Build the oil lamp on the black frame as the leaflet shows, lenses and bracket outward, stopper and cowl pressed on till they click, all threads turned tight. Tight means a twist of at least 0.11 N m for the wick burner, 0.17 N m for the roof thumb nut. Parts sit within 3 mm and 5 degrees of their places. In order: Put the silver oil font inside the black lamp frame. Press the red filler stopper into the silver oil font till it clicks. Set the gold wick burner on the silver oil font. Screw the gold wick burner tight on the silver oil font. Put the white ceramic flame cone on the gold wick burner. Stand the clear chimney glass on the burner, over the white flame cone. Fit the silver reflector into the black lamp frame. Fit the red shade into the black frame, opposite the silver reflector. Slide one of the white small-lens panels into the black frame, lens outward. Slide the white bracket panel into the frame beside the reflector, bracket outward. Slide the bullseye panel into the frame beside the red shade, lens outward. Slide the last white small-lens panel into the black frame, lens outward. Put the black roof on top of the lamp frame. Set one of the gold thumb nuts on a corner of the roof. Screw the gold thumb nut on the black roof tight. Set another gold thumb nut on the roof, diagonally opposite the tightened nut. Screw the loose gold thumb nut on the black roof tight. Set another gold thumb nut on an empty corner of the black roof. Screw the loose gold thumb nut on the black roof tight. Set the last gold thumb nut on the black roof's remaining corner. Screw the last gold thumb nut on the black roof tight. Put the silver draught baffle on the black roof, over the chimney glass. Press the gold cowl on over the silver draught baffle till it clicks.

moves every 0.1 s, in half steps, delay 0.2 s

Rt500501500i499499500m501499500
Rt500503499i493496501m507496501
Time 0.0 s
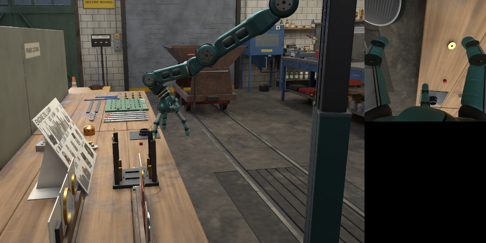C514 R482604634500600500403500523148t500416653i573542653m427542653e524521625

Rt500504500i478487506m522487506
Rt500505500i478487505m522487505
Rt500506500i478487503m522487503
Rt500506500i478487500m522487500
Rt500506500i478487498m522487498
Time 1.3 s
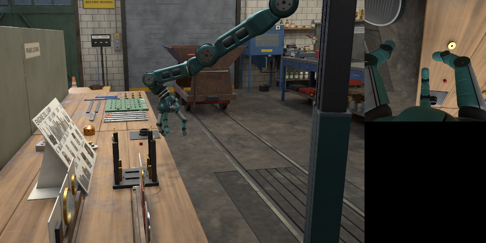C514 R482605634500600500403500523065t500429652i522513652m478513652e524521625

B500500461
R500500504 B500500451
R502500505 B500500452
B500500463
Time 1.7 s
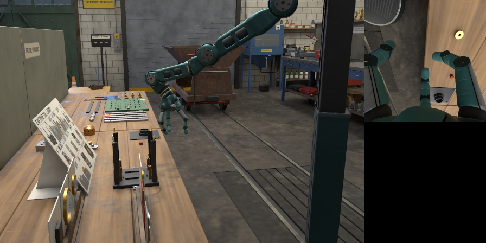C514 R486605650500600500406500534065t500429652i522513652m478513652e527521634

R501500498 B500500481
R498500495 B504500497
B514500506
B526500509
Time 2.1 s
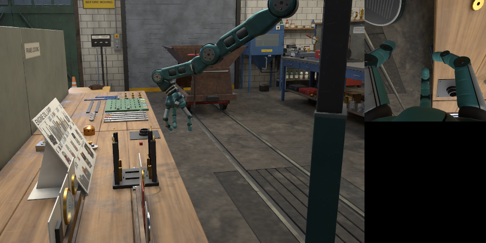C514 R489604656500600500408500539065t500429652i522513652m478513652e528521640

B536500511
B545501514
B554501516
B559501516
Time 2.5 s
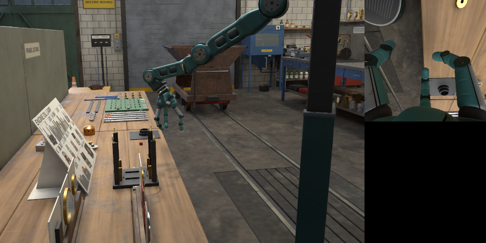C514 R473604658500600500407500536065t500429652i522513652m478513652e514521643

B563501517
B565501518
B565501518
B562501518
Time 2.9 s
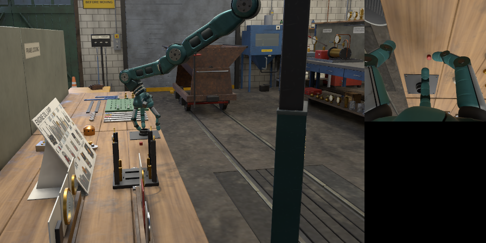C514 R445604660500600500405500531065t500429652i522513652m478513652e486521648

B558501516
B552501514
B543501512
B534500509
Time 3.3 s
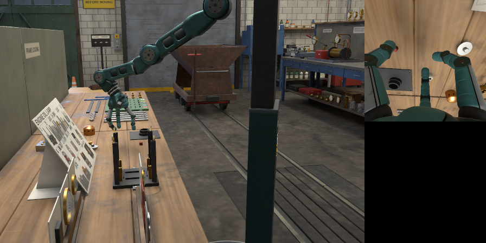C514 R415605661500600500403500526065t500429652i522513652m478513652e460521650

B523500505
B512500503
hold
R505496498
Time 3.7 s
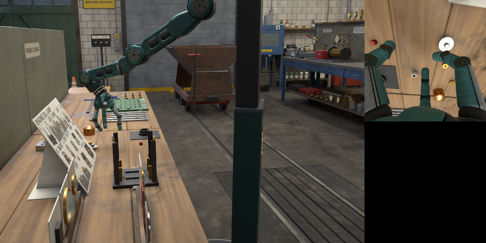C514 R406605661501600500403501524065t500429652i522513652m478513652e449521651

hold
hold
hold
hold
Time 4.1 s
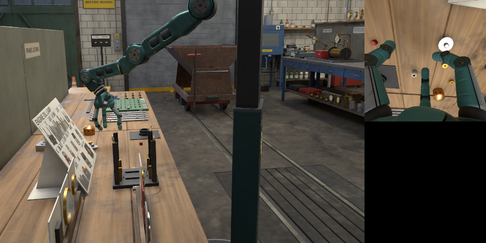C514 R407604661500600500403500524065t500429652i522513652m478513652e449521651

hold
hold
R497496501501504503500
R470478504505526509500
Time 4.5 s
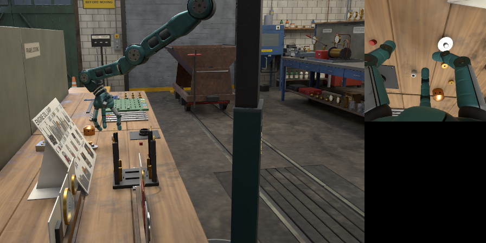C514 R407605661500600500403500524065t500429652i522513652m478513652e449521651

R438458507509552515500
R420438508508574517500
R421426504504584515500
R426414498497590512500
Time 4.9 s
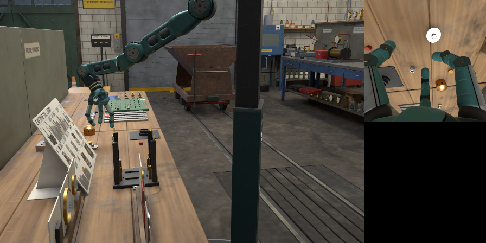C514 R393594662491599508423488563065t500429652i522513652m478513652e447517653

R436406491490590507500
R444402488487590501500
R450402489486590496500
R453406497494590495500
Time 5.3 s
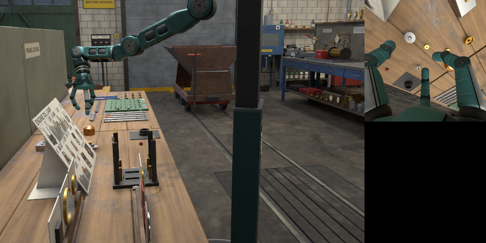C514 R381576660493599508472491596065t500429652i522513652m478513652e444510655

R454414506501590494500
R452420509503592497500
R451422511505592502500
R447420507503590508500
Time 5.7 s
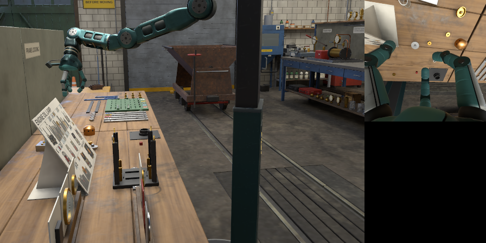C514 R369554661502600509548491587065t500429652i522513652m478513652e440502656

R440416502498588514500
R432408496490586522500
R430406491485580528500
R438412488484566530500
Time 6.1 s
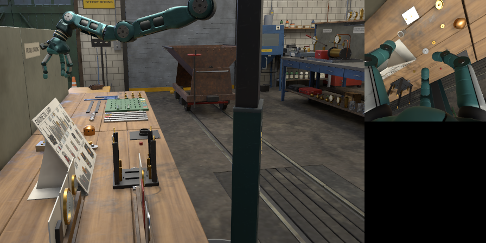C514 R355535660495600504592503539065t500429652i522513652m478513652e438495653

R448428488483548528500
R471458491490526517500
R490488498
hold
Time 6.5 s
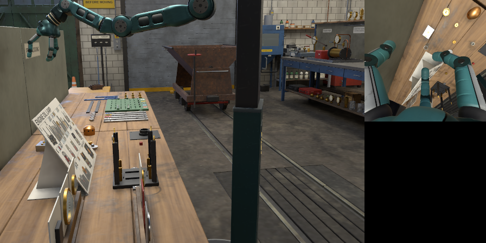C514 R346522658479598498597521509065t500429652i522513652m478513652e436492650

hold
hold
hold
R503502499
R502506501e500508500
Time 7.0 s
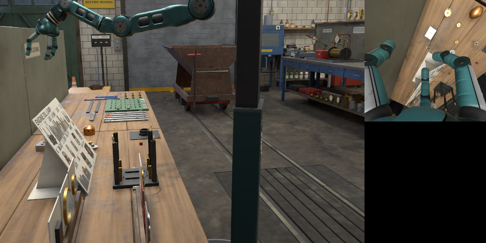C514 R346522658479598498597521509065t500429652i522513652m478513652e436492650

R500514500e500514500
R500522500e500520500
R500528500e500528500
R500534500e500534500
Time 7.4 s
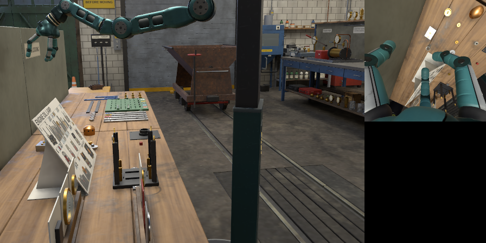C514 R346525658479598498597521509065t500429652i522513652m478513652e436495650

R500542500e500538500
R500542500e500538500
R500540500e500538500
R500538500e500538500
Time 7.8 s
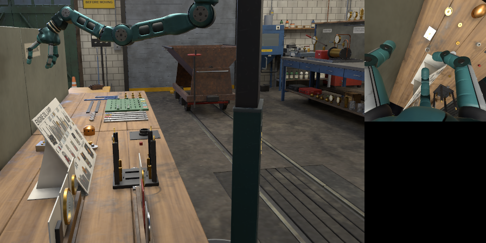C514 R346534658479598498597521509065t500429652i522513652m478513652e436503650

R500534500e500536500
R500534500e500536500
R500538500e500538500
R500540500e500540500
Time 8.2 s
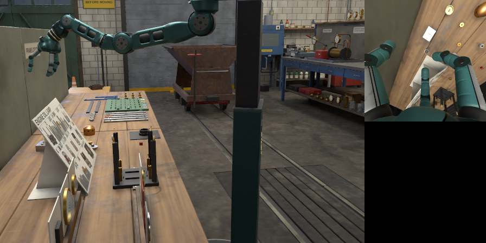C514 R346543658479598498597521509065t500429652i522513652m478513652e436511650

R500542500e500542500
R500542500e500542500
R500540500e500540500
R500540500e500540500
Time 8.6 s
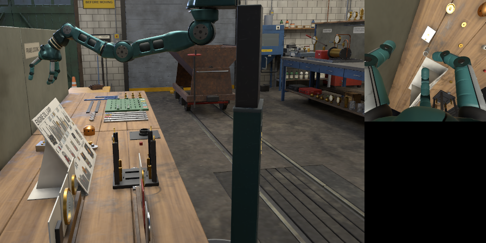C514 R346552658479598498597521509065t500429652i522513652m478513652e436520650

R500538500e500540500
R500542500e500542500
R500540500e500542500
R500542500e500544500
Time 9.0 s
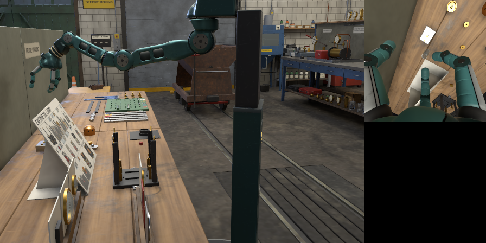C514 R346562658479598498597521509065t500429652i522513652m478513652e436529650

R500544500e500544500
R500542500e500542500
R500542500e500542500
R500544500e500544500
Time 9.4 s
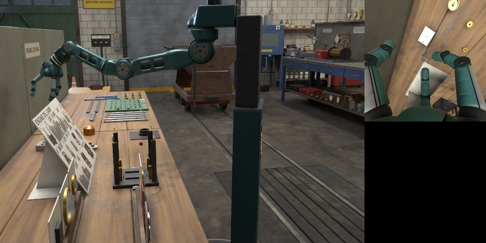C514 R346570658479598498597521509065t500429652i522513652m478513652e436539650

R502546501e500546500
R502540501e500542500
R500540500e500540500
R500538500e500538500
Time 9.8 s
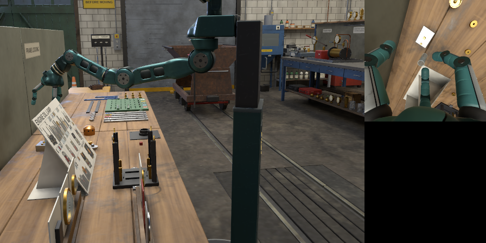C514 R346580658479598498597521509065t500429652i522513652m478513652e436549650

R500538500e500538500
R500538500e500538500
R500536500e500536500
R500534500e500536500
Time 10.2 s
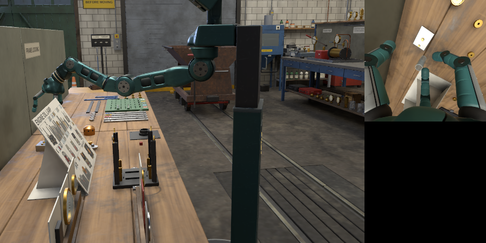C514 R346588658479598498597521509065t500429652i522513652m478513652e436557650

R500538500e500538500
R500540500e500538500
R500536500e500536500
R500536500e500538500
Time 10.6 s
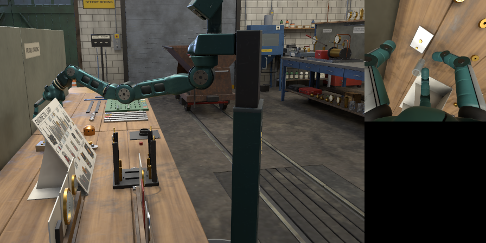C514 R346597658479598498597521509065t500429652i522513652m478513652e436565650

R500536500e500540500
R500536500e500538500
R500530500e500534500
R500524500e500526500
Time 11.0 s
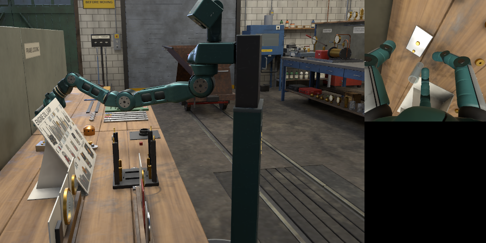C514 R346605658479598498597521509065t500429652i522513652m478513652e436574650

R500516500e500518500
R500508500
hold
hold
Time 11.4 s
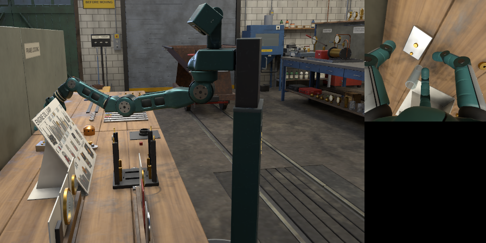C514 R346608658479598498597521509065t500429652i522513652m478513652e436578650

R493534501500502500500
R485564500500504500500
R483572499
R487558499
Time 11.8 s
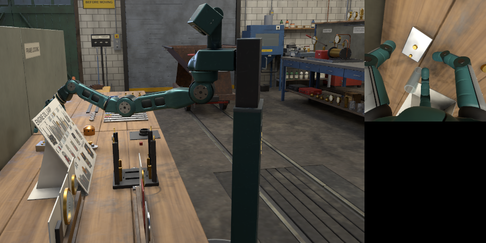C514 R344617658479598499598521507065t500429652i522513652m478513652e436578649

R494540499
R498526499
R500512500
hold
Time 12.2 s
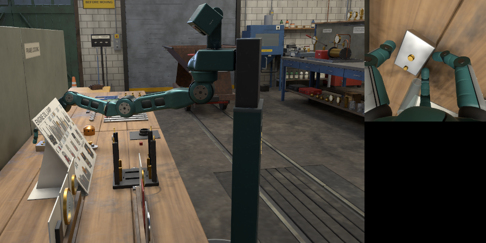C514 R342625658479598499598521507065t500429652i522513652m478513652e436579649

hold
hold
Rt500519500i493496500m507496500
hold
Rt500516499
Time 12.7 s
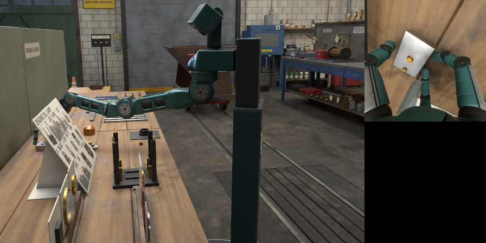C514 R342625658479598499597521507055t500438653i519511653m481511653e436579649

Rt500520498i494497499m507496499
Rt500528497i491495498m510494498
Rt500534495i488493496m513493496
Rt500536494i485491494m516491493
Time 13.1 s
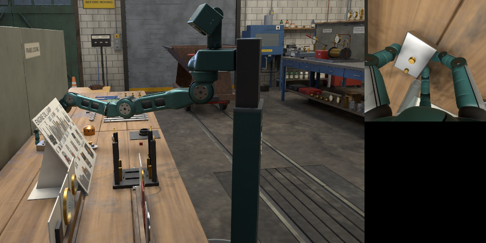C514 R342625658479598499597521507052t500441652i519511654m481511655e436579649

Ri482490491m517490491
hold
hold
R511488509499500497500
R527472518
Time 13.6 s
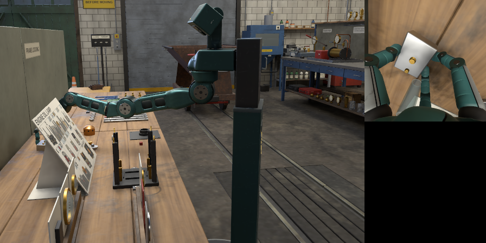C514 R343624658480598499598520507051t500441652i519511655m481511655e436579649

R546468534502500496500
R563478541501500494500
R563484541501500494500
R553490534501500494500
